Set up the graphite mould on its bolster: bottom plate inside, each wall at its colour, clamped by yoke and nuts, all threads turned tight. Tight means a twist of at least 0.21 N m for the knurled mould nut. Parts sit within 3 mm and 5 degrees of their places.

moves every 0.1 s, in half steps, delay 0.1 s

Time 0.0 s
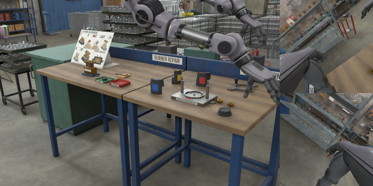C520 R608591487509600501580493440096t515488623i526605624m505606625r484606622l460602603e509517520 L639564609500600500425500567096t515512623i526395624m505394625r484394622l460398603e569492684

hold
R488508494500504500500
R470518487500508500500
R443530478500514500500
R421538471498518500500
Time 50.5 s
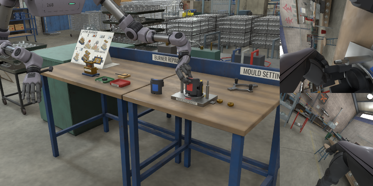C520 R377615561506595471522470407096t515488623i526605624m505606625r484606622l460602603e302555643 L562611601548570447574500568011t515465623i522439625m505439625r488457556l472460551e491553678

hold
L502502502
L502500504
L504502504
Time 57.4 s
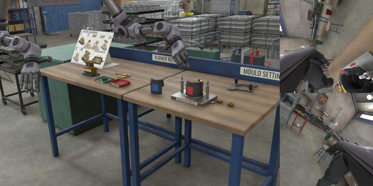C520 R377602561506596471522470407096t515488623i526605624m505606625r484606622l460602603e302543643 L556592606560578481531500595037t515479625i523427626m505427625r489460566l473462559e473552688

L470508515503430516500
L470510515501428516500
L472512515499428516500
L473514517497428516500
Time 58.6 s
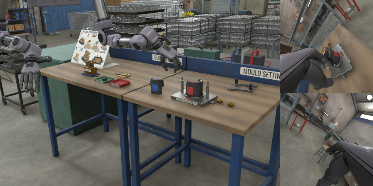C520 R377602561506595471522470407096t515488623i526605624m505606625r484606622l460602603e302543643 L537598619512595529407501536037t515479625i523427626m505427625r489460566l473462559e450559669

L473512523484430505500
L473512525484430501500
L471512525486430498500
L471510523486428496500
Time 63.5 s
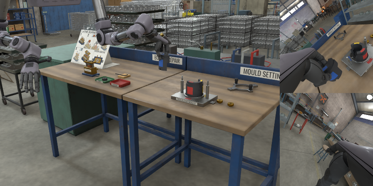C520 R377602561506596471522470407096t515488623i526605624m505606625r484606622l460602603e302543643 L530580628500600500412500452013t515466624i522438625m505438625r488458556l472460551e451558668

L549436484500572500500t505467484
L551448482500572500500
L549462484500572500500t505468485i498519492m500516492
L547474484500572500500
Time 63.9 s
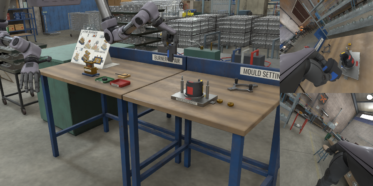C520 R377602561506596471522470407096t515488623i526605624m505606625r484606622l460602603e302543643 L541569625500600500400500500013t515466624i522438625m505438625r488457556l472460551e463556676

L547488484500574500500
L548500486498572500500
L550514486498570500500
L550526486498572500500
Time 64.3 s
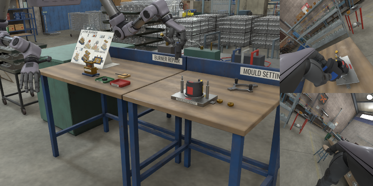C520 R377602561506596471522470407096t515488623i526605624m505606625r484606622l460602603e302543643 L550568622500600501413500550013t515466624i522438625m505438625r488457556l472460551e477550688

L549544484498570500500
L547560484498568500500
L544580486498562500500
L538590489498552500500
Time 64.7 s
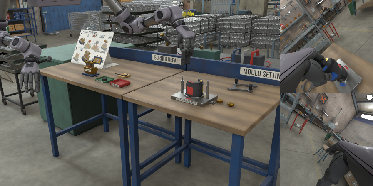C520 R377602561506595471522470407096t515488623i526605624m505606625r484606622l460602603e302543643 L560579618500600500447500585013t515466624i522438625m505438625r488457556l472460551e486544690

L528596493500540500500
L518588493500528500500
L510568496500516500500
L504544498500508500500
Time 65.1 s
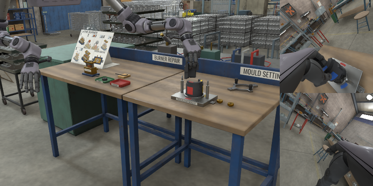C520 R377602561506595471522470407096t515488623i526605624m505606625r484606622l460602603e302543643 L564597617500600500467500595013t515466624i522438625m505438625r488457556l472460551e489542681

L502524500
L502514502
L502506502500500500500
L500502500
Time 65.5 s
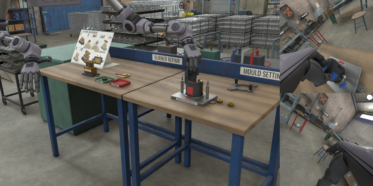C520 R377602561506596471522470407096t515488623i526605624m505606625r484606622l460602603e302543643 L565601617500600500469500595013t515466624i522438625m505438625r488457556l472460551e489542679

hold
hold
L504514498496500498500
L508528498494500498500
L506538498494500498500
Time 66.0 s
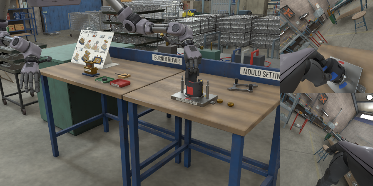C520 R377602561506595471522470407096t515488623i526605624m505606625r484606622l460602603e302543643 L565604617501600498469502595013t515466624i522438625m505438625r488457556l472460551e490542678

L504534498
L500530498
L500526498
L500520500
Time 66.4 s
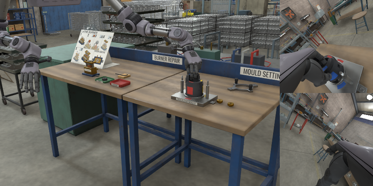C520 R377602561506595471522470407096t515488623i526605624m505606625r484606622l460602603e302543643 L566611616501600497469504595013t515466624i522438625m505438625r488457556l472460551e490541675

L502512500t504469485
L502506498
L502502496
L502502496
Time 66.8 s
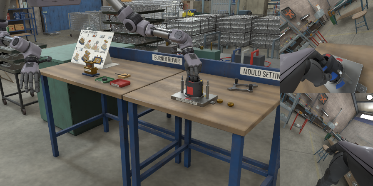C520 R377602561506595471522470407096t515488623i526605624m505606625r484606622l460602603e302543643 L566612616501600497469504595013t515466624i522439625m505438625r488457555l472460551e490540673

L502502496t505467484i498520492m500517491
L502504496
L500506498
L500508500
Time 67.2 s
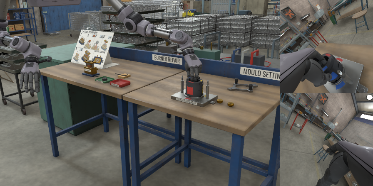C520 R377602561506595471522470407096t515488623i526605624m505606625r484606622l460602603e302543643 L566614616501600497469504595013t515466624i522439625m505438625r488457556l472460551e491540672

L500510500
L500510500
L500508500
hold
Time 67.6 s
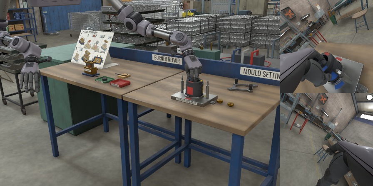C520 R377602561506596471522470407096t515488623i526605624m505606625r484606622l460602603e302543643 L566615615501600496469504595013t515466624i522439625m505438625r488457556l472460551e491539671

hold
L500506500t504473489i499516494m500513494
Lt501491497i500505498m500505498
Lt500501500i500499500m500499500
hold
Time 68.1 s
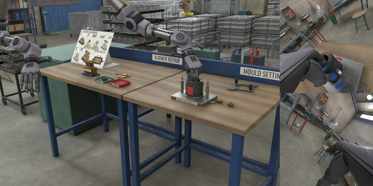C520 R377602561506595471522470407096t515488623i526605624m505606625r484606622l460602603e302543643 L566615615501600496469504595015t515468624i522438625m505438625r488457556l472460551e491539671

Li500499500m500499500
Lt500499500i500499500m500499500
Lt500502500i500497500m500497500
Lt500507500i501493500m500492500r500501503l500501502
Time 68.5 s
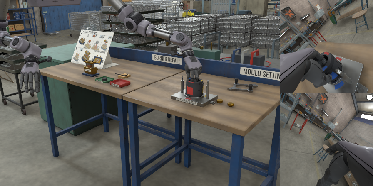C520 R377602561506595471522470407096t515488623i526605624m505606625r484606622l460602603e302543643 L566616615501600497469504595019t515469624i522436625m505436625r488457556l472460551e491539670

Lt500510500i501492500m500490500r500502506l501502505
Lt500507500i501495500m500494500r500502508l501503505
Lt500503500m500499500l500502506
Lr500501504
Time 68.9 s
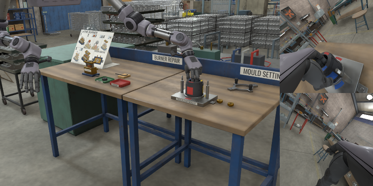C520 R377602561506595471522470407096t515488623i526605624m505606625r484606622l460602603e302543643 L566616615501600497469504595035t515478624i523429625m505428625r489460563l473463556e491539670

Lt500499500r500500503l500500503
hold
L500498500m500501501
L500484500
L500468500
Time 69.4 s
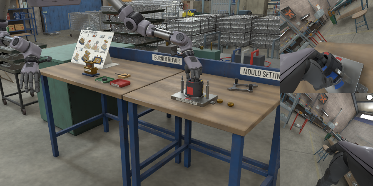C520 R377602561506595471522470407096t515488623i526605624m505606625r484606622l460602603e302543643 L566615615501600497469504595033t515477624i523429625m505429625r489460566l473463559e491539671

L500452502
L498440502
L500436500
L500436500
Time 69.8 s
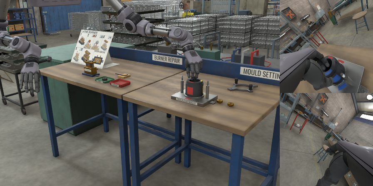C520 R377602561506596471522470407096t515488623i526605624m505606625r484606622l460602603e302543643 L566605616502600497469504595033t515477624i523429625m505429626r489460566l473463559e490541678

L500448500500500502500
L500462500
L500480500
hold
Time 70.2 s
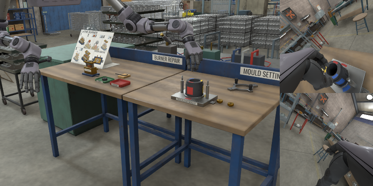C520 R377602561506596471522470407096t515488623i526605624m505606625r484606622l460602603e302543643 L566595615501600497469503595033t515477624i523429625m505429626r489460566l473463559e490541681

hold
L500500500
hold
Lt500507501i501490500m500496500r500500501
Lt499527501i503469496m500478499r500498515l500501507
Lt500546493i505451487m500460493r498474542l499493529
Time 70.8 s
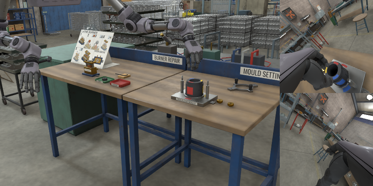C520 R377602561506595471522470407096t515488623i526605624m505606625r484606622l460602603e302543643 L566595615501600497469503595040t515481625i523424626m505427626r489460567l473463559e491541681

Lt501548485i505455484m500448483r495429543l492458544
Lt501536482i504468483m500462484r493413519l483417519
Li502484489r494439498l484423497
Li501493494m500490493r497470488l490455481
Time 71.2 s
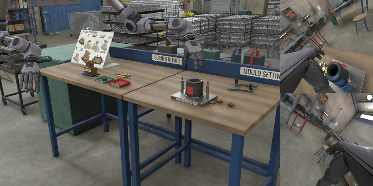C520 R377602561506595471522470407096t515488623i526605624m505606625r484606622l460602603e302543643 L566595615501600497469503595096t516531613i529372608m505374611r483385612l461403603e491541681

Lt500504496r499489493l497488489
Lm500496497l499494493
hold
Lt500501499
